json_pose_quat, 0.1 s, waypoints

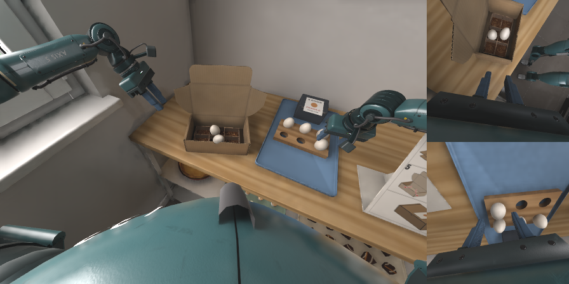R 512 -372 935, 34 -9 -94, 26 97 0, 58. L 523 231 1039, 2 -47 -88, -100 -4 0, 30. Base. Head 6 50. Camera 105 8 1357, 64 7 -77, 10 -99 0
{"right": {"position": [0.512, -0.372, 0.935], "rotation": [0.176, 0.130, 0.976, -0.022], "gripper": 0.058}, "left": {"position": [0.523, 0.231, 1.039], "rotation": [0.165, 0.699, -0.674, 0.175], "gripper": 0.030}, "base": [0.000, 0.000, 0.000], "head": [0.103, 0.874]}

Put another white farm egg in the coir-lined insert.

{"right": {"position": [0.528, -0.374, 0.893], "rotation": [0.175, 0.127, 0.976, -0.022]}, "left": {"position": [0.524, 0.231, 1.038], "rotation": [0.164, 0.696, -0.678, 0.173]}, "head": [0.114, 0.871]}
